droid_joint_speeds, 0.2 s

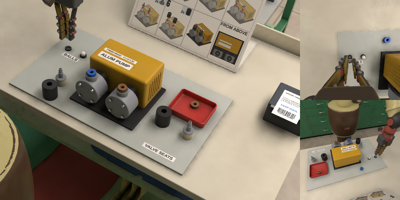R joints -14 29 34 80 0 37 12, 624 153 875, -1 0 -100, 5 -100 0, 13. Torso joints 270. Camera -322 -680 1880, 61 33 -72, 55 -83 9

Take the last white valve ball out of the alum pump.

[0.00, 0.13, 0.05, -0.05, 0.00, -0.12, 0.00, 0.94, 0.000]
